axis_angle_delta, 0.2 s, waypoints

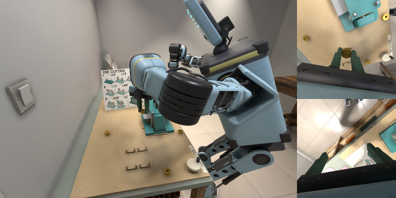R 383 -202 1041, 0 0 -100, 0 100 0, 110. L 421 301 1029, 0 0 -100, -99 13 0, 25. Base. Camera 188 816 1359, 33 -84 -43, -93 -36 -3

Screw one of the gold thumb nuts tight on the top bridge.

right position: 0.0 -0.1 0.0; rotation: -0.81 -0.58 0.07 0.1
left position: -5.4 -9.8 -0.3; rotation: -0.07 0.00 -1.00 4.7; gripper: 1.3
base: 0.0 0.0 0.0
